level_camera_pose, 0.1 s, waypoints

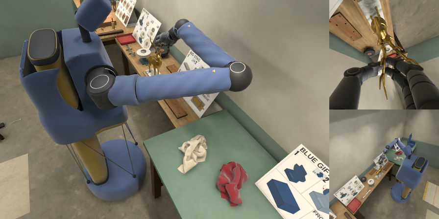R -7 665 1270, -34 63 70, -93 -34 -14, 1, tips 0 -13 176, 15 12 177, -15 11 178. Base. Camera 1773, 2 72 69, 100 -2 0
R498666568466563570407466486001t500500500i500500500m500500500 B500500500

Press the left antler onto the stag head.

R498668567466563570407466486000t500529484i500476488m500474487
